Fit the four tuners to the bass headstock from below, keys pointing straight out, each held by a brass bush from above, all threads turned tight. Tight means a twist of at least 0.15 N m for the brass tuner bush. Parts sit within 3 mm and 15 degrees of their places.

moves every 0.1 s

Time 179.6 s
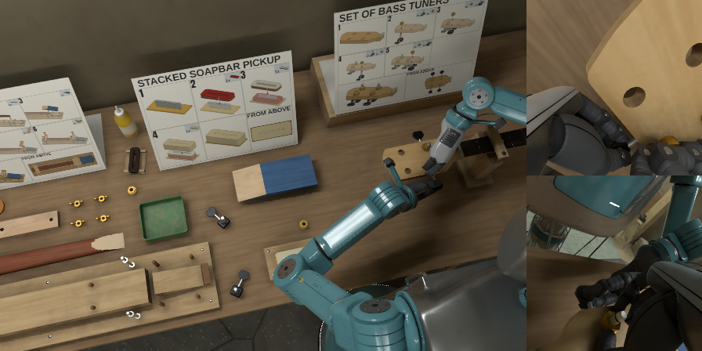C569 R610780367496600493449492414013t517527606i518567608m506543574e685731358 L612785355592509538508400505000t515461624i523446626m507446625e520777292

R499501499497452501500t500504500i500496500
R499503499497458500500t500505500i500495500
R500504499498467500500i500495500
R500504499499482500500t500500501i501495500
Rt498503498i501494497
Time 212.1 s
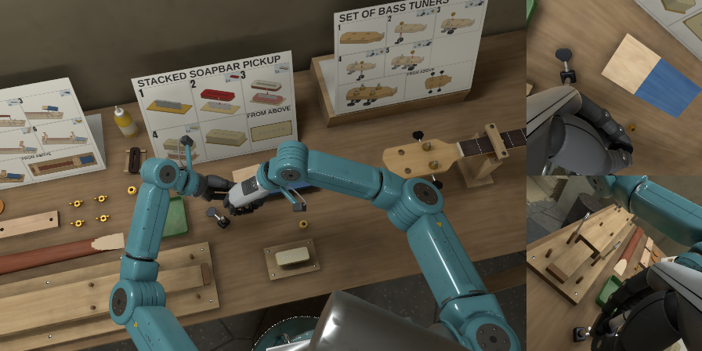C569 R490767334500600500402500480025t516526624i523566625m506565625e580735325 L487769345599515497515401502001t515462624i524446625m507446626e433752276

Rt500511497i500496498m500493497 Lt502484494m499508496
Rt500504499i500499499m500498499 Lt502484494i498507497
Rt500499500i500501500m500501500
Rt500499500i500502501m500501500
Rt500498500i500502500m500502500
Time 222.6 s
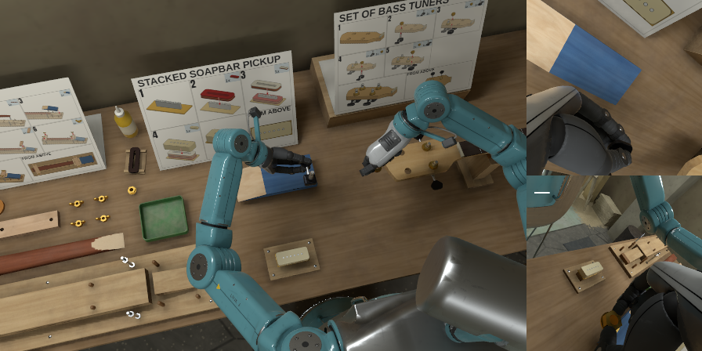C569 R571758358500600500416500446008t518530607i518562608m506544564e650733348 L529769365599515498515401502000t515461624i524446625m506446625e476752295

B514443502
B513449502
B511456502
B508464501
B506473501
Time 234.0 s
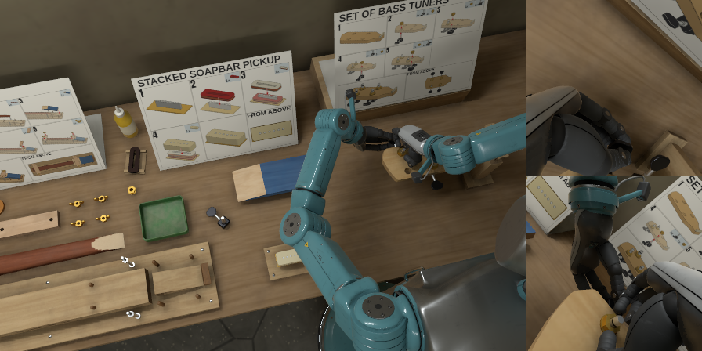C569 R591779376500600502450498586015t517526606i517567608m506544574e674712365 L588785387599511500511401502000t515461624i524447625m507445626e524760317

R500500501499447501500
R499500501499457502500e519488496
R499499501499465501500
R499499502500469501500
R498499502500470501500e500507501
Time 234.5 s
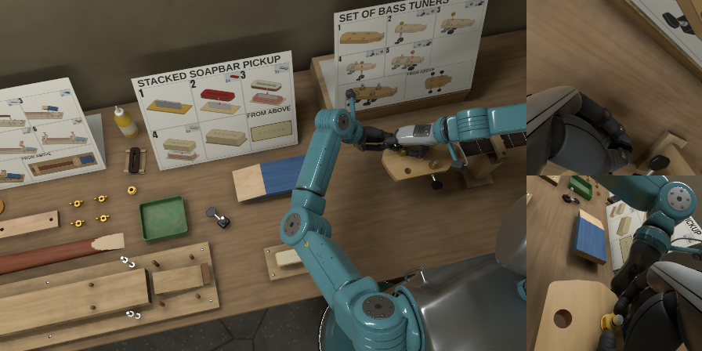C569 R591779376499600500404499526015t517526606i517567608m506544574e683706363 L588785387599511500511401502000t515461624i524447625m507445626e524759317

R499499502500470500500e502525502
R499500500500469500500e500538502
R499500500500467500500e494541501
R500501500500460500500
R499501499500451500500
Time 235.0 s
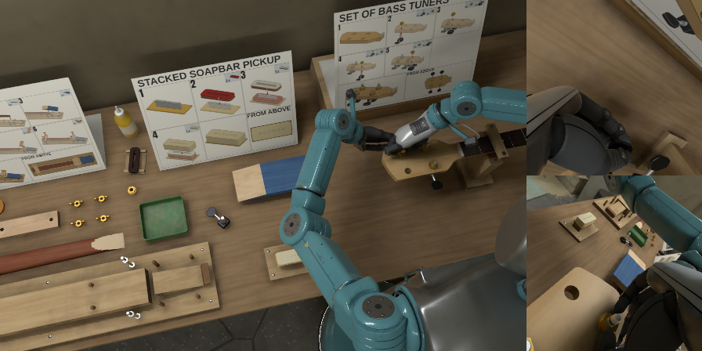C569 R591779376499600499406499467015t517526606i517567608m506544574e679723364 L588785387599511500511401502000t515461624i524447625m507445626e524760317

R498500499500446501500
R498500499500444501500
R499500498501443500500e434496495
R500501498501443499500t500502500i500497500
R500501499501449499500t501505500i501495500
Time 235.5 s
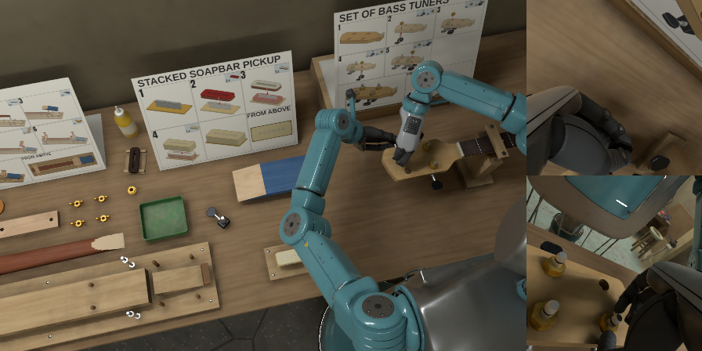C569 R590779376498600497478497402014t517526606i517567608m506544574e649725362 L588785387599511500511401502000t515461624i524447625m507445626e524760317

R500502499501458499500i501495500
R501502500502475499500i501495500
R501501501502493498500t500497500i501495500
R501500502502511498500t499497500i500495500e510497505
R500500502501524499500t500501499i500498498
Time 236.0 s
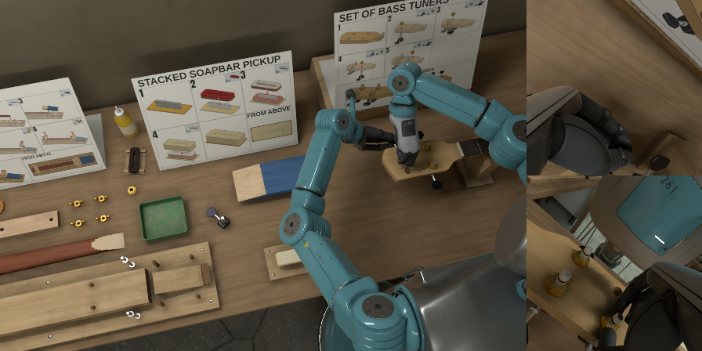C569 R590779375500600497511497401009t518528606i518560609m506544574e637724358 L588785387599511500511401502000t515461624i524446625m507445626e524760317

R501501503501538500500t500509497i501493495m500500498
R501501503501550500500t501514494i502488492m500500497e562503517
R501500503500557500500t502514494i503486492 Lt503486495
R501500502500559500500t501515493i503484491m500500497
R502500501500557500500m500500497e560493502
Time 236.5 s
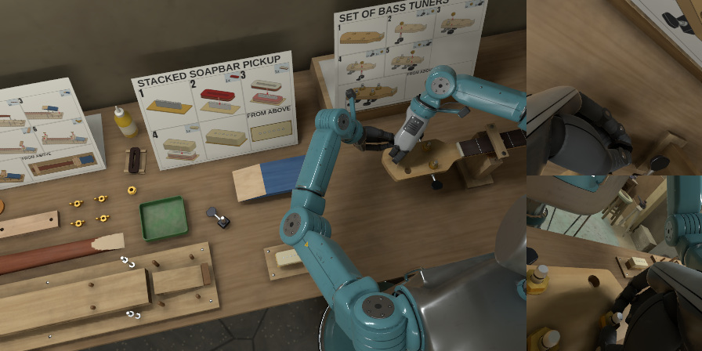C569 R590780376499600499431499428006t519531606i521560608m506544571e667726365 L588785387599511500511401502000t516461624i524446625m507445626e524760317

R502500501500554501500m500500497
R502500500499548501500m500500497e538477497
R502500500499540501500
R501501499500536501500t501514492i499484491m500500497
R501501499500534500500e508483498
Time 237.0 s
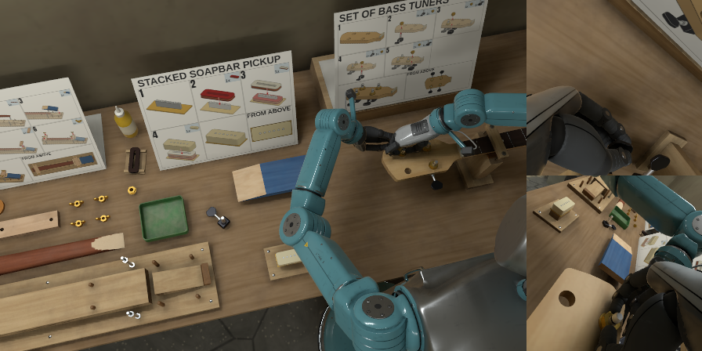C569 R591779377499600500400499502006t518531607i522560608m506544566e683714364 L588785387599511500511401502000t516461624i524446625m507445626e524760317

R501501498500533500500m500500497e506502499
R501501499500534500500
R501501499500536500500
R501501498500542500500t502514492m500501499
R501501498500550500500
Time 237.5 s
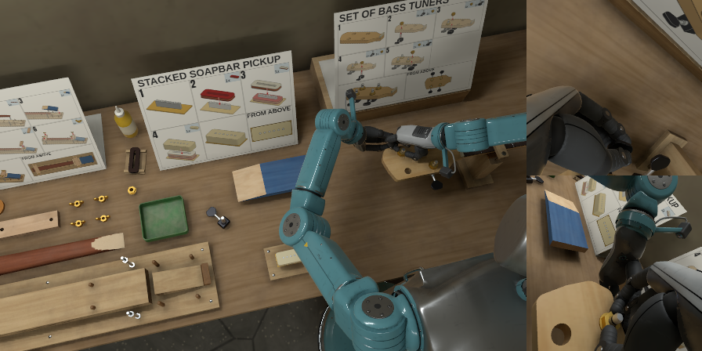C569 R591779376499600501422499562006t518532607i520561608m506544563e683717364 L588785387599511500511401502000t516461624i524446625m507445626e524760317

R500501498501555500500
R500502498501557500500
R500502498501558500500e447512499
R500502498500558499500e445507496
R499502498500558499500e443490493
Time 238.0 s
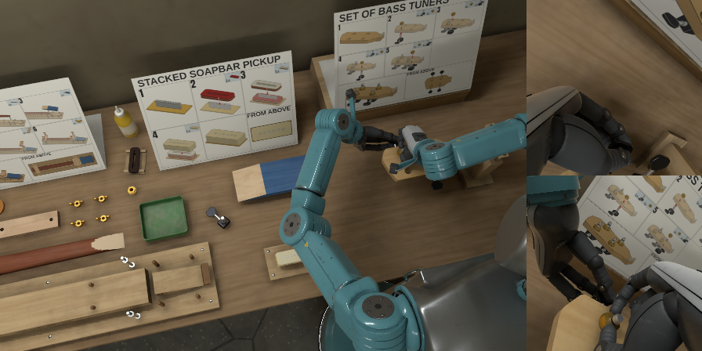C569 R592779376500600501513499599006t519531607i521560608m506545563e660723364 L588785387599511500511401502000t516461624i524446625m507445626e524760317

R499502498500558499500e445476490
R499501499501552499500
R499501499501543499500t501512494i500486492
R499500499501527499500t501505497i500494497
Rt500499500i501500500
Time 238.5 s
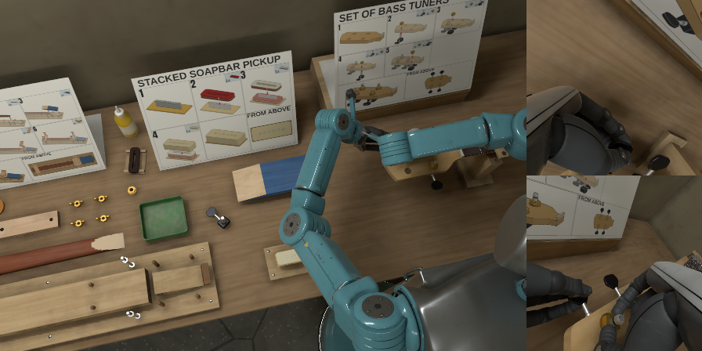C569 R591779375502600501581498558006t519531607i518561608m506545563e640720360 L588785387599511500511401502000t516461624i524446625m507445626e524760317

R500500500500503500500i502501500
Rt499498500i501502500
Rt499497501i500502500
Rt499495500i500505500m500500501
Rt499495500i499506499m500499505
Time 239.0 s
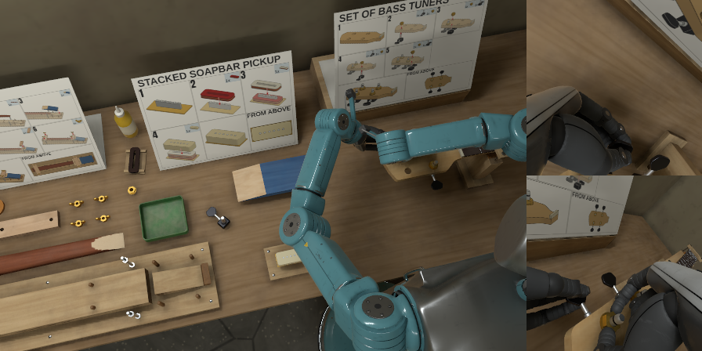C569 R592779375502600501583498556012t518528607i520564609m506545563e640720359 L588785387599511500511401502000t516461624i525446625m507445626e524760317

Rt499498499i498504499m500498507
Rm500498508
R500500500500494500500i498500500m500500506
R500499500500479500500t500501500m500501504e510489504
R500498501501465500500e519477507
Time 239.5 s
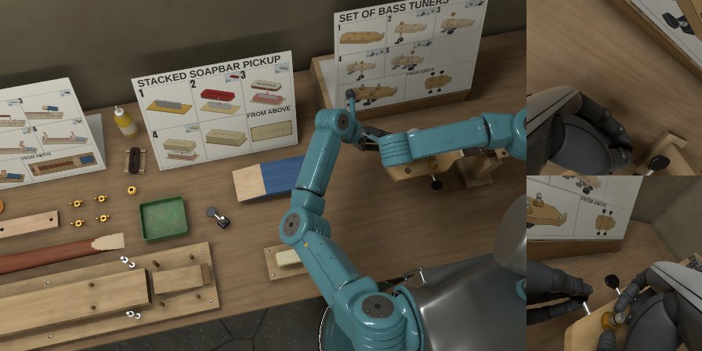C569 R591779375502600501575498566015t517526606i517568608m506543573e642718360 L588785387599511500511401502000t516461624i525446625m507445626e524760317

R501499501500454500500
R501500501499449500500m500500501 Lt504485495m499510495
R501500501499447501500
R500500501500446501500
R500499501500446501500e551492503
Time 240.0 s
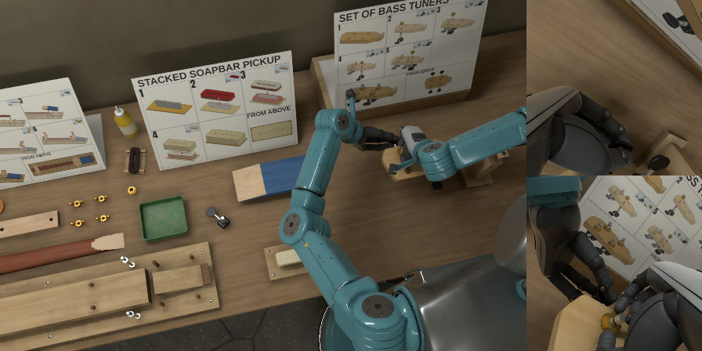C569 R591779376500600502492498600014t518526607i517568608m506544574e662710365 L588785387599511500511401502000t516461624i525446625m507446626e524760317

R500500501500446501500e547490499
R500500501500446501500
R500500501499449500500
R499500502499457501500
R499499502499465501500e508488497
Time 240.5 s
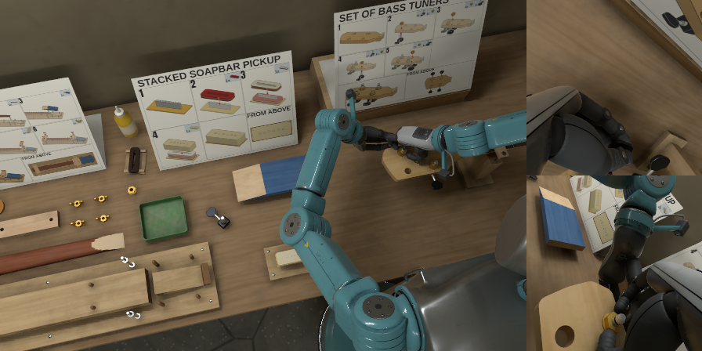C569 R591779376499600501415499553014t518526607i517568608m506544574e681706364 L588785387599511500511401502000t516461624i525446625m507446626e524760317

R499499502499469501500
R499499502500470501500
R498500502501472501500
R499500501500472500500e506534503
R499500500500470500500e504546503
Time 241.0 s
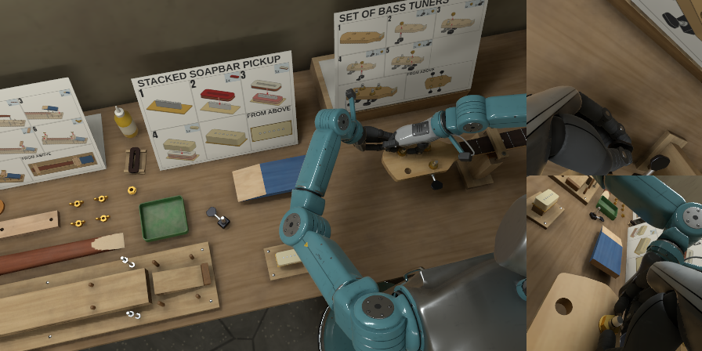C569 R590779376498600500400498502014t518526607i517568608m506544574e682709364 L588785387599511500511401502000t516461624i525446625m507446626e524760317

R500500500500463500500e493550502
R500501500500455500500
R499501499500449500500
R498500499500446501500
R499500499500445500500
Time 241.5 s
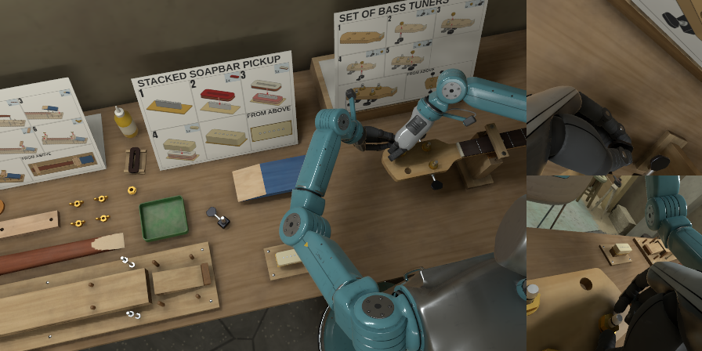C569 R590779376498600498430497428014t518526607i517568608m506544574e668726365 L588785387599511500511401502000t516461624i525446625m507446626e524760317

R499501499501446500500t500501500i500498500e435494493
R499501498501451499500t500505500i500495500
R500501499502458499500
R500502500502474499500i501495500
R500501501502492499500t500498500i501495500
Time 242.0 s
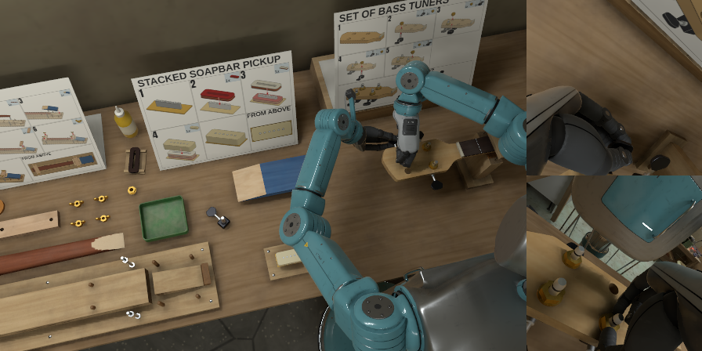C569 R590779375499600496501496400009t518530607i518563608m506544574e641725359 L588785387599511500511401502000t516461624i525446625m507446626e524760317

R500501501502509498500i501495500
R501501502501522498500i500495500e525498509
R501501502501536499500t500502499i500499499
R501501503501548500500t501509497i501494496m500500498
R502500503500554500500t501515494i502489493m500500497e564500508
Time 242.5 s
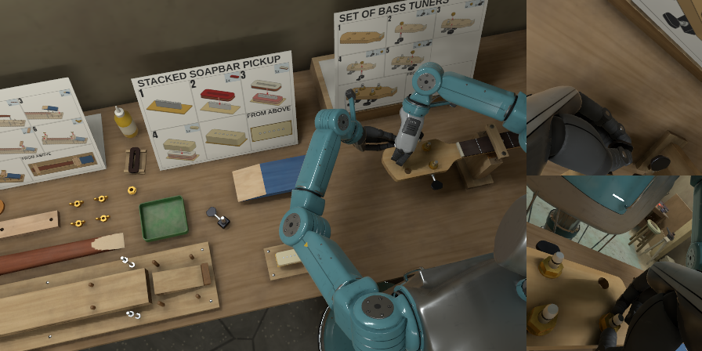C569 R590780376499600499455499411008t517529606i518560608m506544574e658725364 L588785387599511500511401502000t516461624i525446625m507446626e524760317

R502500502500555500500t502515493i503486491
R501501501500554500500t502515493i504483491m500500497
R501501501500551500500t501515492m500500497e543479497
R502501500500545501500m500500497
R502501499500538501500m500500497e515469498
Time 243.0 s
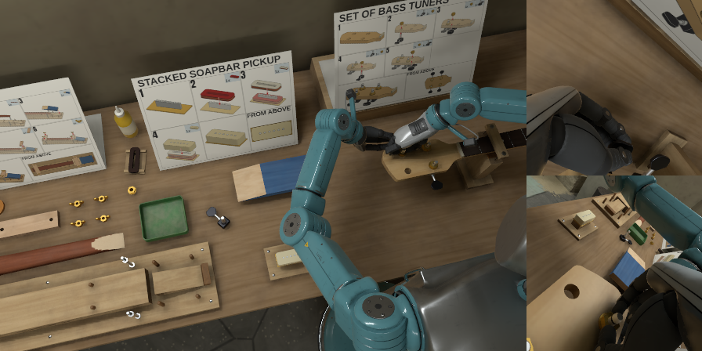C569 R590779377499600500401499483006t519531607i518560608m507544569e681718364 L588785387599511500511401502000t516461624i525446625m507446626e524760317

R502501499500534500500
R502502498499532500500m500500497e503479498
R501502497499532500500e505503499
R501502498500534500500i504483490m500500497e502518501
R501502498500537500500
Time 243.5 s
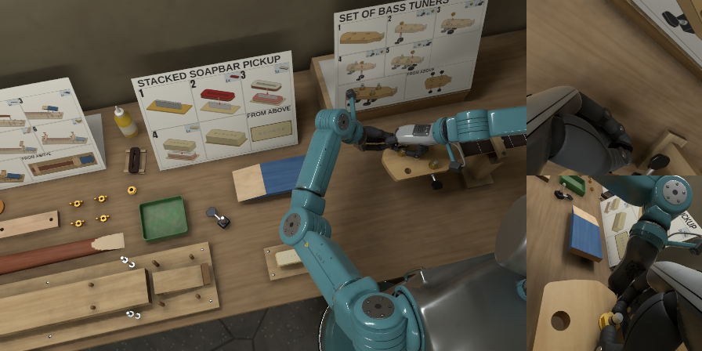C569 R591779377498600500409498542006t518531607i518561609m507544565e684713364 L588785387599511500511401502000t516461624i525446625m507446626e524760317

R501502498500543500500
R500502498500550499500m500501498
R500502498501555499500e457511504
R500502497501556499500
R499502498501556499500e447510499
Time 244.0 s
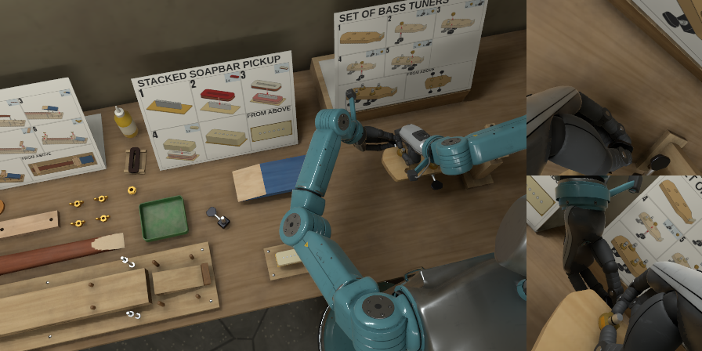C569 R592779376499600501477498597007t518531607i518560609m507545562e669719365 L588785387599511500511401502000t516461624i525446625m507446626e524760317

R499502498500555499500e446510495
R499503498500555499500e447497492
R499503497500555499500e448484489
R498502498501549499500
R498502499501541499500t500512494i503486492
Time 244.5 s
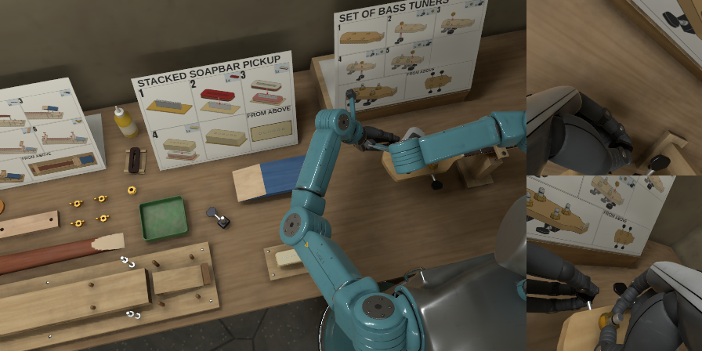C569 R592779375501600501568498573007t518531607i518561609m507545562e644718361 L588785387599511500511401502000t516461624i525446625m507446626e524760317

R498501499500525499500t500505498i501494497
R499501500500510499500t500499500i500501500
R499501500t500498500
Rt500497500i500502500
Rt500497500i500502500
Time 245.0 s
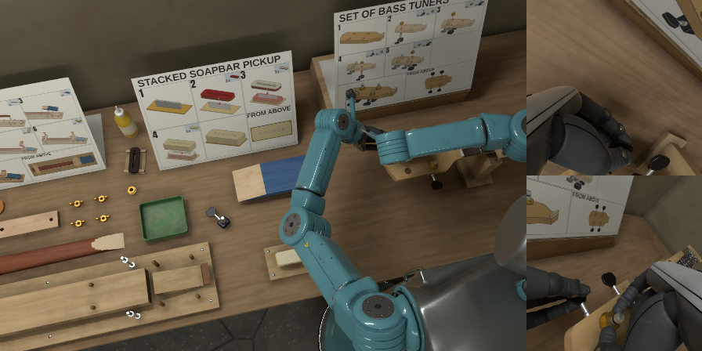C569 R592779375502600501583498556009t518529607i518562608m507545562e640720359 L588785387599511500511401502000t516461624i525446625m507446626e524760317

Rt500495500i499506500m500500501
Rt499497500i499507500m500499505
Rt499499500m500499506
R500499501500490500500i500501500m500500506
R500498501500474500500m500500506e514482506
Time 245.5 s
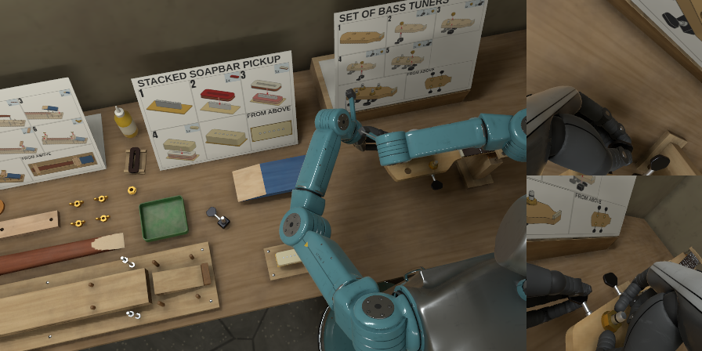C569 R591780375502600501580498561016t517526607i517569608m507544568e641720360 L588785387599511500511401502000t516461624i525446625m507446626e524760317

R501498501500460500500i500498499m500500506e525475509
R501499501500451500500
R501500501500446501500
R501500501499445501500
R500500501499445500500
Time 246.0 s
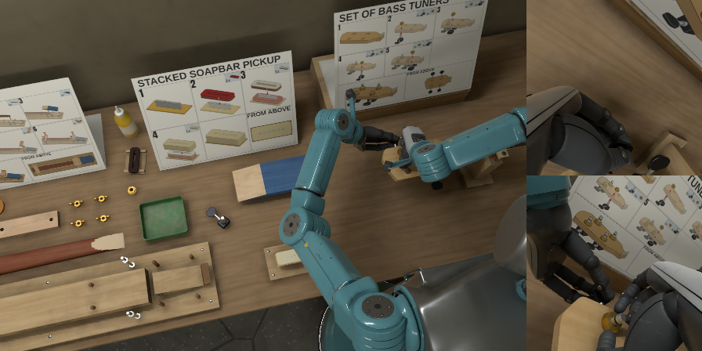C569 R591779376500600502504498600015t517526607i517567607m507544574e659711364 L588785387599511500511401502000t516461624i525446625m507446626e524760317

R499500502500444500500e549491501
R499500502500444501500
R500499501499445501500e541491496
R500500501499452501500
R499499502499462502500
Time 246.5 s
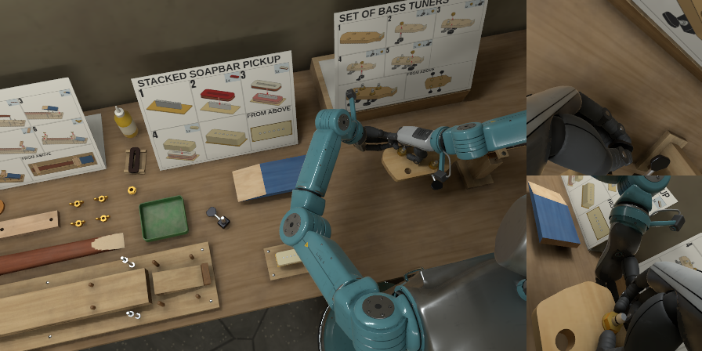C569 R591779376500600501419499558015t517526607i517567607m507544574e680706364 L588785387599511500511401502000t516461624i525446625m507446626e524760317

R499499502499469501500e505486497
R499500501500471501500
R499499502501472501500
R499500502501473500500e503524503
R499500501500472500500e504539504
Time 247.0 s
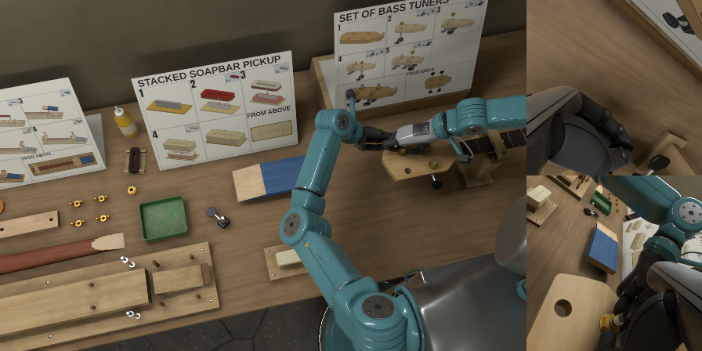C569 R591779377498600501400498508015t517526607i517567607m507544574e682706363 L588785387599511500511401502000t516461624i525446625m507446626e524760317

R500501500499471500500e502543502
R499500500500464500500e490544501 Lt502485494i498506498
R499500499500455500500
R499501499500448500500
R499500499500444501500
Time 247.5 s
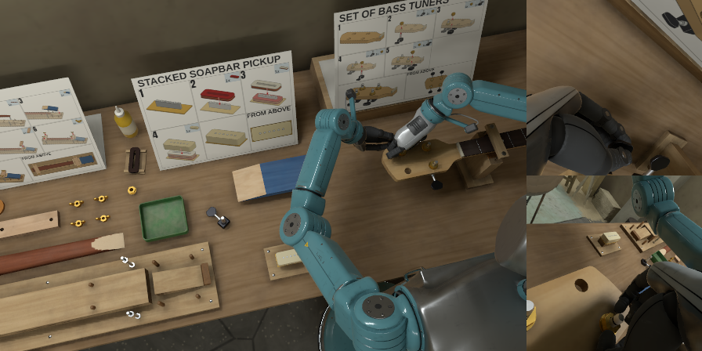C569 R590779376499600499420498440015t517526607i517567607m507544574e672725365 L588785387599511500511401502000t516461624i524446625m507446626e524760317

R499500498501443500500
R499501498501444500500e432492492
R499501499501448499500t500504499i500495500
R499501500502455499500
R500502500502470499500t500504500
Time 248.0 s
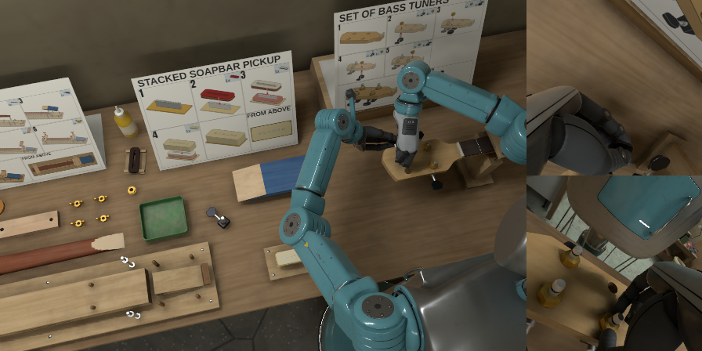C569 R590780375499600497502497400011t517528606i518564608m507544574e641725359 L588785387599511500511401502000t516461624i524446625m507446626e524760317

Rt500498500i501495500
R501501502501506498500i501495500
R501501502501520499500
R500501502501534499500t500502500i500498499e542500514
R501501502501547499500t501509497i501493496m500500498
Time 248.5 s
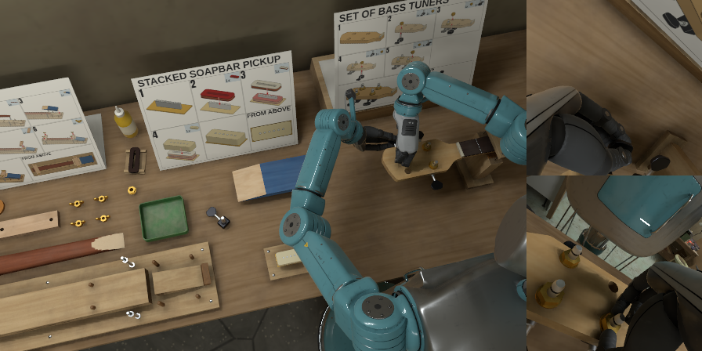C569 R590780375500600498486498401010t517527606i518560608m507544574e646725361 L588785387599511500511401502000t516461624i524446625m507446626e524760317

R501500503500555500500t501515495i502488493m500500497
R501500502500557501500t502515493i503485492e566499508
R501501501500557500500t501516492i503484491m500500497
R501501501500556500500m500500497e553484498
R501501500500550501500i503483491m500500497e539475497
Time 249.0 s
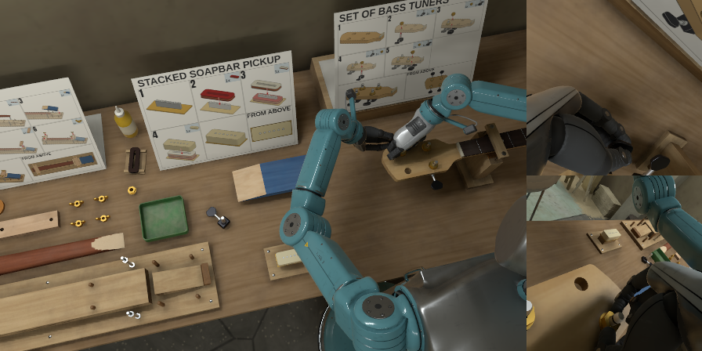C569 R590780377500600500409500459008t518529607i521561608m507544570e677722365 L588785387599511500511401502000t516461624i524446625m507446626e524760317

R501501499499541501500m500500497
R501501499499534501500
R501502500500531501500m500500497e504472498
R502502499500530500500e501484499
R501502498500531500500i503484491m500500497e503507500
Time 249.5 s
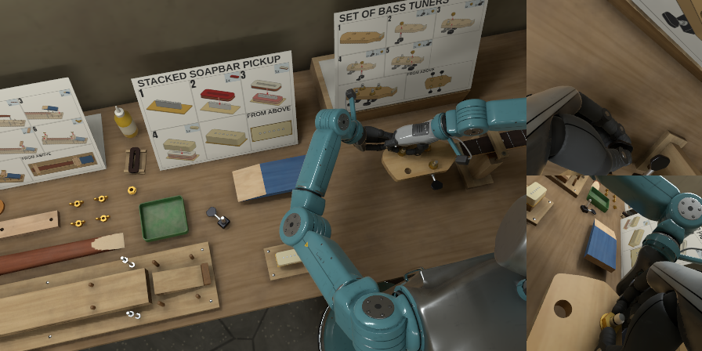C569 R591780377499600500402499522008t518530608i518561608m507544566e683709364 L588785387599511500511401502000t516461624i524446625m507446626e524760317

R501502499500533500500e504519500
R501502499500537500500
R500502498500545500500m500501499
R500502498501553500500
R500502498501557499500e456510505
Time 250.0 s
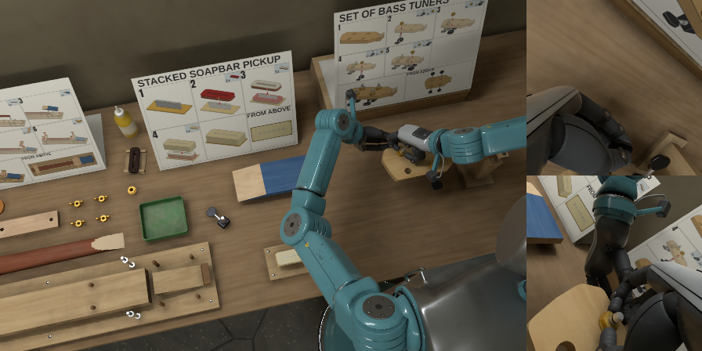C569 R591780377499600501444498583008t517530608i523561609m507545563e678718365 L588785387599511500511401502000t516461624i524446625m507446626e524760317

R499502498500557499500
R499502498500557499500e446512498
R499503497500557499500e445507494
R499503497500557498500e446492491
R499502498500554498500t504516491i498484491e449486488
